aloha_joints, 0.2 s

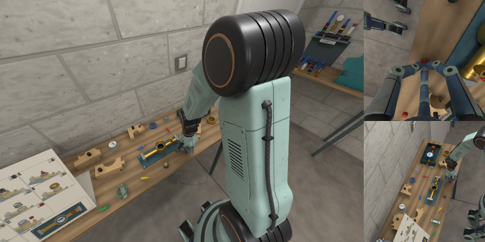R joints 13 14 132 4 25 -6, 325 -79 35, 1 0 -100, 98 -18 1, 10, tips 0 -12 148, 12 6 148, -11 7 148. Torso joints 266. Base. Camera 38 163 655, 56 -40 -73, -58 -81 0
[0.225, 0.248, 2.307, 0.075, 0.438, -0.110, 0.07, 0.000, -0.012, 0.148, 0.012, 0.006, 0.148, -0.011, 0.007, 0.148, 0.266, 0.000, 0.000, 0.000]

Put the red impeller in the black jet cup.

[0.226, 0.249, 2.307, 0.075, 0.438, -0.111, 0.00, 0.000, -0.008, 0.145, 0.005, 0.002, 0.144, -0.005, 0.003, 0.144, 0.266, 0.000, 0.000, 0.000]
